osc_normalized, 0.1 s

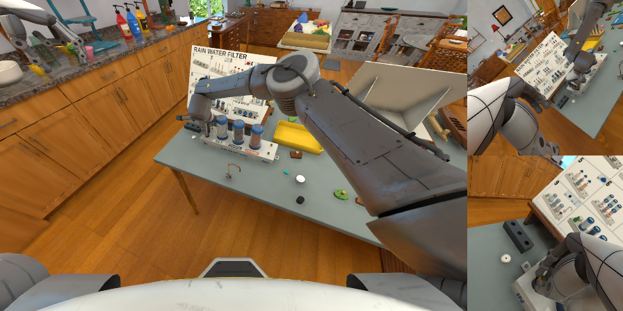R 723 137 68, 0 -1 -100, 100 0 0, 6, tips 16 37 135, 26 59 136, 7 60 135, -11 45 62. L 586 451 432, 0 0 -100, -71 70 0, 62, tips 12 -12 134, 26 -90 135, 6 -90 135, -11 -43 71. Base. Head 0 50. Camera 133 4 593, 64 0 -77, 0 -100 0

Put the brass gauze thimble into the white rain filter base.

[0.000, 0.000, 0.000, 0.000, 0.000, 0.000, 0.85, -0.001, -0.006, 0.003, 0.000, 0.000, 0.000, 0.000, 0.000, 0.000, 0.000, 0.000, 0.000, 0.000, 0.000, 0.000, 0.000, 0.000, 0.000, -0.19, 0.000, 0.000, 0.000, 0.000, 0.000, 0.000, 0.000, 0.000, 0.000, 0.000, 0.000, 0.000, 0.000, 0.000, 0.000, 0.000, 0.000]
